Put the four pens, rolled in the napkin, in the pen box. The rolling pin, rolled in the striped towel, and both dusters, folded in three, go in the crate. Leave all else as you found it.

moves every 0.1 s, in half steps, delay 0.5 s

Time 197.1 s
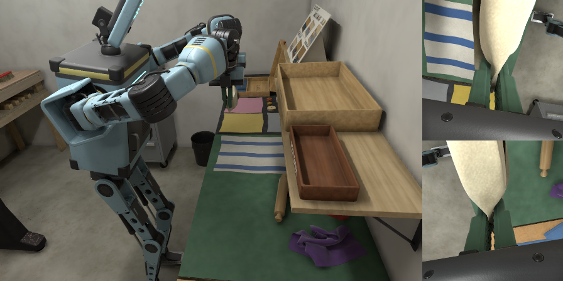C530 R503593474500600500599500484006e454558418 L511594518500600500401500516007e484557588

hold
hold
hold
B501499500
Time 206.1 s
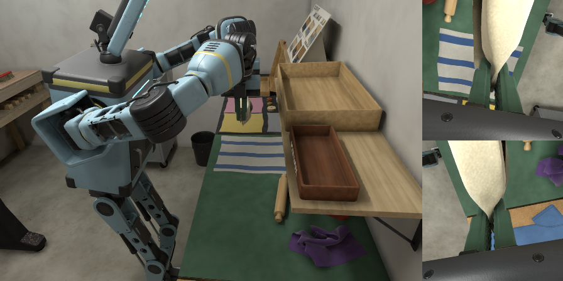C530 R512592444500600500599500484006e463557388 L519593489500600500401500516007e492557559

B501497500
B502496500
B502496500
B502496500
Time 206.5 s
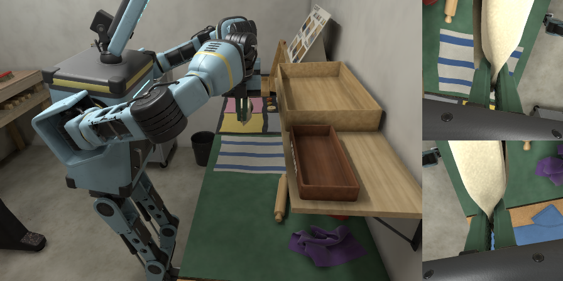C530 R512592444500600500599500484006e463557387 L520593488500600500401500516007e493557558

B502496500
B502496500
B502496500
B502495500
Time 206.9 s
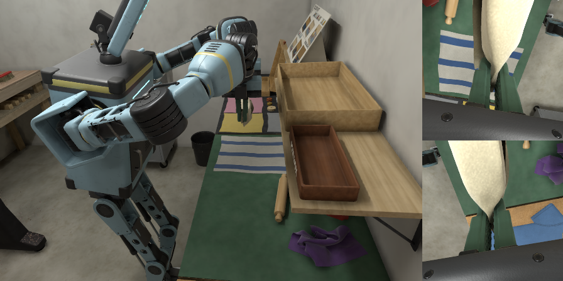C530 R512592442500600500599500484006e463557386 L520593487500600500401500516007e493557556

B502495500
B502495500
B503495500
B503495500
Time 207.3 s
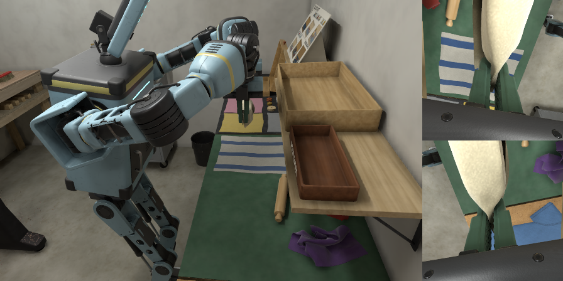C530 R513592440500600500599500484006e464557384 L521593485500600500401500516007e494557554

B502495500
B502495500
B502495500
B502495500
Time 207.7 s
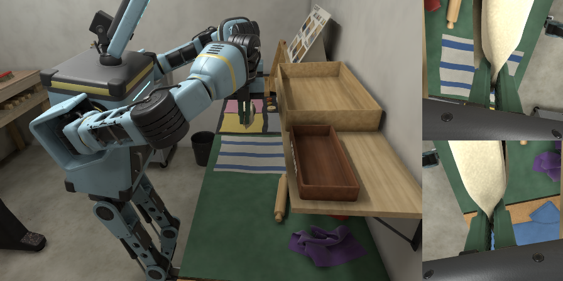C530 R514592438500600500599500484006e465557381 L521593483500600500401500516007e494557552

B502495500
B502496500
B502496500
B502496500
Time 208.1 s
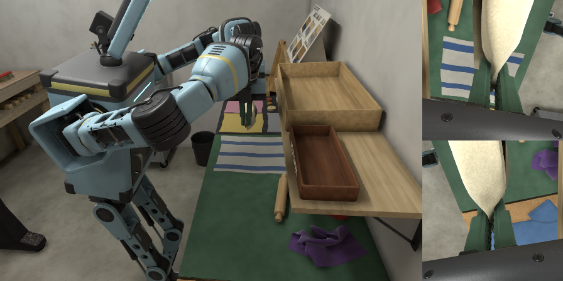C530 R514592436500600500599500484006e465557379 L522593480500600500401500516007e495557550

B502496500
B502496500
B502497500
B501497500
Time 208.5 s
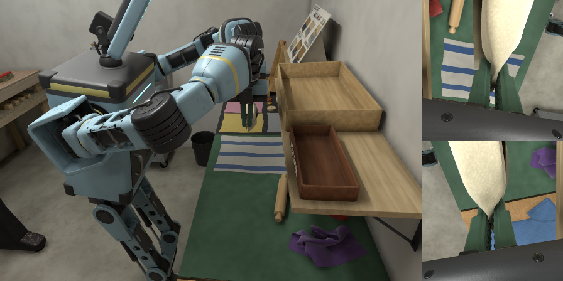C530 R515592434500600500599500484006e466557377 L522593478500600500401500516007e495557547

B501497500
hold
B501498500
hold
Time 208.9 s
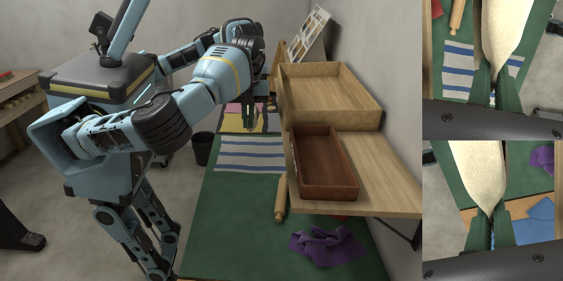C530 R516592432500600500599500484006e466557376 L523593477500600500401500516007e496557546

hold
B501499500
hold
hold
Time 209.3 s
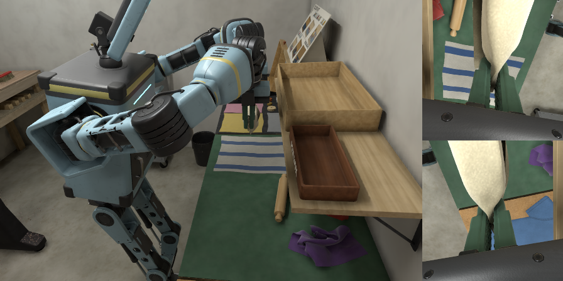C530 R516592431500600500599500484006e467557374 L523593475500600500401500516007e496557545

hold
hold
B500499500
B501498500
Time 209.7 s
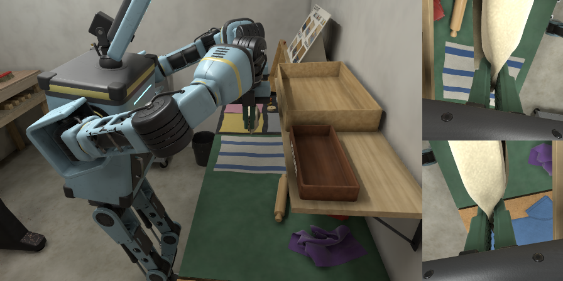C530 R516592430500600500599500484006e467557374 L523593475500600500401500516007e497557544

B501498500
B501498500
B501497500
B501497500
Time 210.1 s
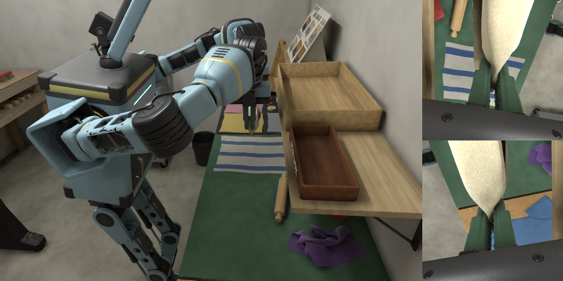C530 R516592430500600500599500484006e467557374 L524593475500600500401500516007e497557544

B501497500
B502497500
B502496500
B502496500
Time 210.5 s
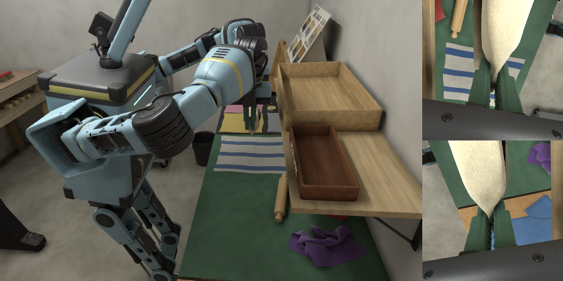C530 R516592429500600500599500484006e467557373 L524593474500600500401500516007e497557543

B502496500
B502495500
B502495500
B502495500
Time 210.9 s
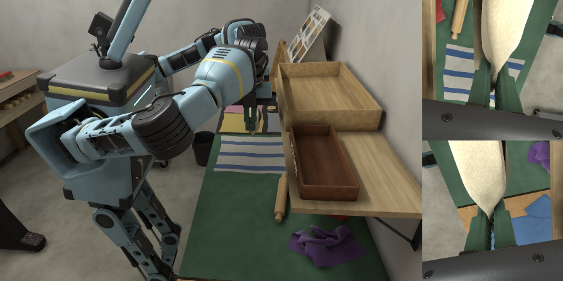C530 R517592428500600500599500484006e468557371 L524593473500600500401500516007e497557542

B502495500
B502495500
B503495500
B503495500
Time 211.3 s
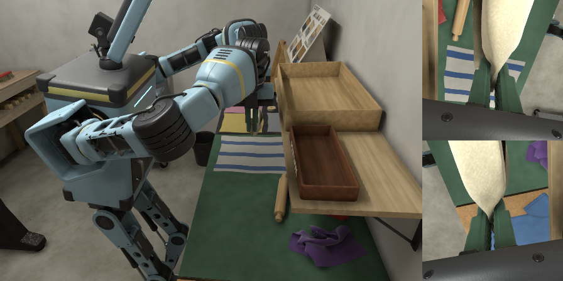C530 R517592426500600500599500484006e468557369 L525593471500600500401500516007e498557539

B502495500
B502495500
B502495500
B502496500
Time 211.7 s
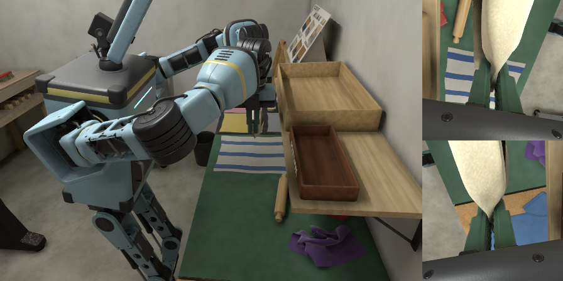C530 R518592423500600500599500484006e469557367 L525593468500600500401500516007e499557537

B502496500
B502495500
B502495500
B502496500
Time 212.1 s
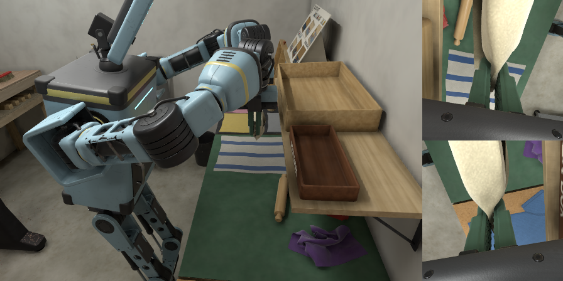C530 R519592421500600500599500484006e470557365 L526593466500600500401500516007e499557535

B502496500
B502497500
B502497500
B501497500
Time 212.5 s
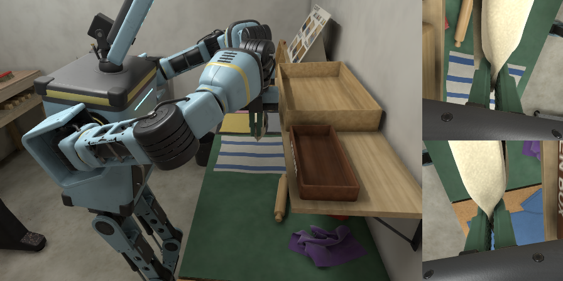C530 R519592419500600500599500484006e470557363 L527593464500600500401500516007e500557533

B501497500
B501498500
B501498500
hold
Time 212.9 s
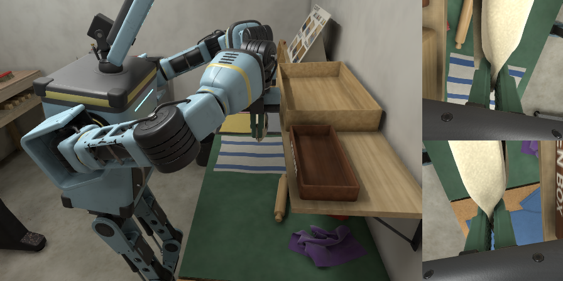C530 R520592417500600500599500484006e471557361 L527593462500600500401500516007e500557531

B501499500
B501499500
hold
hold
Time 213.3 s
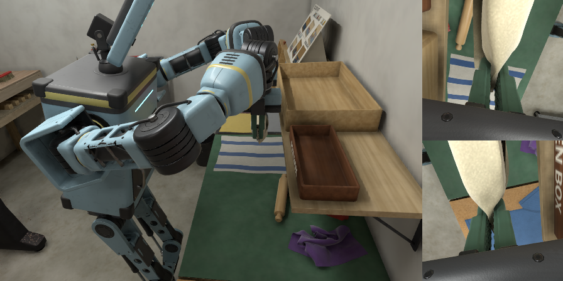C530 R520592416500600500599500484006e471557360 L528593461500600500401500516007e501557530

hold
B500499500
hold
B501498500
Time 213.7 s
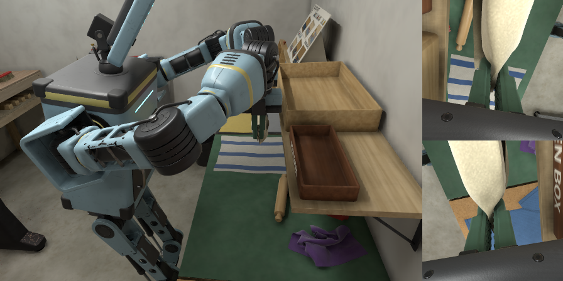C530 R520592416500600500599500484006e471557360 L528593461500600500401500516007e501557530

hold
B501498500
B501497500
B501497500
B501497500
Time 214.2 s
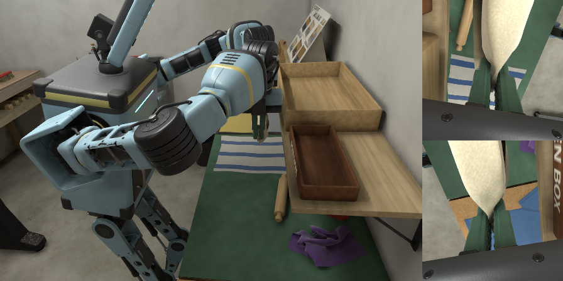C530 R520592415500600500599500484006e471557359 L528593460500600500401500516007e501557529

B502496500
B502496500
B502496500
B502496500
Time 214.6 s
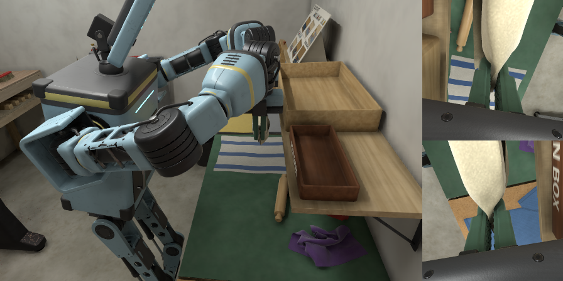C530 R521592415500600500599500484006e472557358 L528593459500600500401500516007e501557528

B502496500
B502495500
B502495500
B502495500
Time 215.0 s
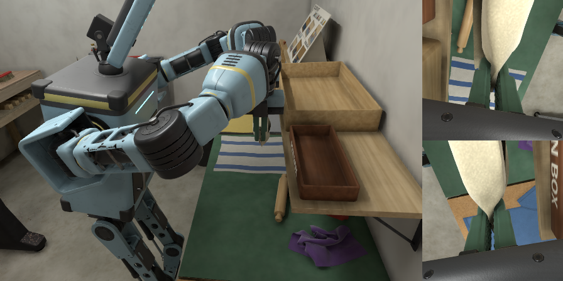C530 R521592413500600500599500484006e472557356 L529593457500600500401500516007e502557526

B502495500
B503495500
B503495500
B502495500
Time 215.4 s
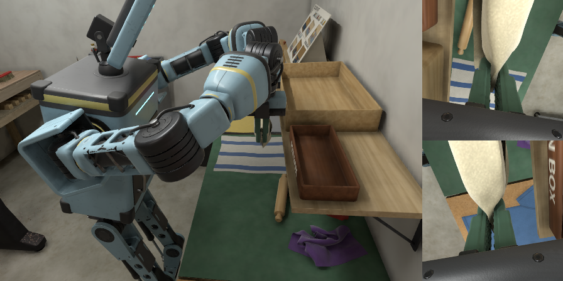C530 R522592411500600500599500484006e473557354 L529593455500600500401500516007e502557524

B502495500
B502495500
B502495500
B502496500
